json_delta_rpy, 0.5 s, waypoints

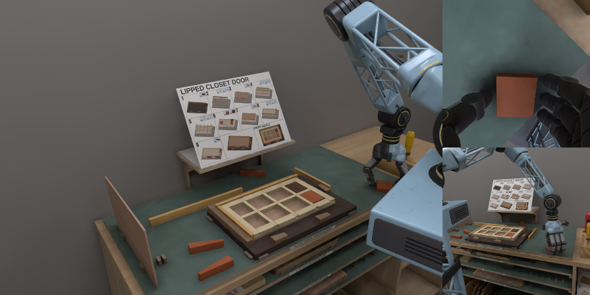R 388 -511 891, -2 -1 -100, -93 -36 2, 70, tips 0 -47 175, 30 45 178, 0 46 178, -30 45 178. Base. Camera -25 807 1610, 64 -65 -40, -72 -69 -5

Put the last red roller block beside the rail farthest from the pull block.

{"arm": {"position": {"x": -0.8, "y": -0.4, "z": -0.9}, "rotation": {"roll": -0.4, "pitch": -0.3, "yaw": 0.8}, "grip": 0.40, "thumb": {"thumb_x": 0.0, "thumb_y": 5.0, "thumb_z": 0.0}, "index": {"index_x": 0.0, "index_y": -5.0, "index_z": 0.0}, "middle": {"middle_x": 0.0, "middle_y": -5.0, "middle_z": 0.0}, "ring": {"ring_x": 0.0, "ring_y": -5.0, "ring_z": 0.0}}, "base": {"forward": 0.4, "left": 0.0, "turn_left": 0.1}}
